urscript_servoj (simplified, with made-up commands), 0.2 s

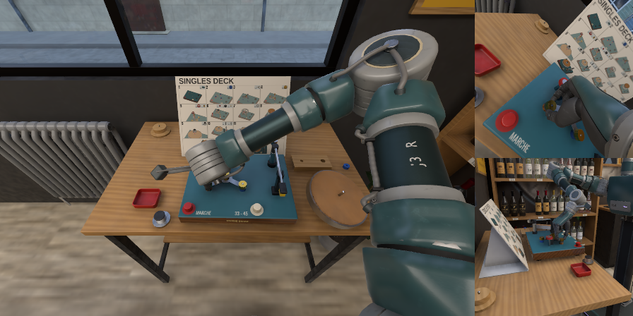R joints 112 29 -123 122 -124 68 -73, 492 -26 881, -1 -1 -100, 100 -5 -1, 10, tips 15 30 124, 16 65 125, 7 45 63, -10 43 56, -22 42 51. Torso joints 622. Base. Camera 132 -24 1345, 68 -18 -71, -26 -97 0
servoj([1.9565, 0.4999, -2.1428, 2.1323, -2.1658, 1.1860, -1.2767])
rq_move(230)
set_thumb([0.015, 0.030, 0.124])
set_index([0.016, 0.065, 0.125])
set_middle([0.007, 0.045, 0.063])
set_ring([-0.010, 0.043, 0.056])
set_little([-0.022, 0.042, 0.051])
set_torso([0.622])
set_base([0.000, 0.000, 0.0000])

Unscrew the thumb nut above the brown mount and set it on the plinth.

servoj([1.9978, 0.6160, -2.2146, 2.1458, -2.2167, 0.8547, -1.6733])
rq_move(255)
set_thumb([0.015, 0.042, 0.121])
set_index([0.018, 0.051, 0.121])
set_middle([0.007, 0.044, 0.064])
set_little([-0.021, 0.041, 0.051])
set_base([0.000, 0.000, -0.0004])
